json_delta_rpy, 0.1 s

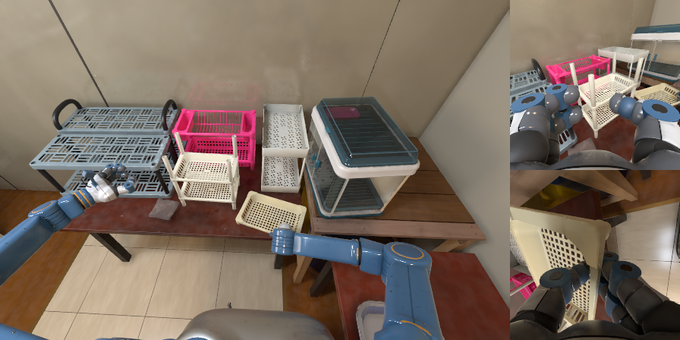R 470 -89 81, 49 -9 -86, -83 26 -50, 0, tips 0 -12 115, 16 7 119, -15 8 119. L 528 451 355, 80 -59 -9, -60 -80 0, 32, tips 0 28 108, 15 -27 109, -15 -27 109. Camera 60 4 916, 67 3 -74, 5 -100 0

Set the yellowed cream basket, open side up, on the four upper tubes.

{"right": {"position": {"x": -3.4, "y": 0.0, "z": 16.7}}, "left": {"grip": 0.29}}
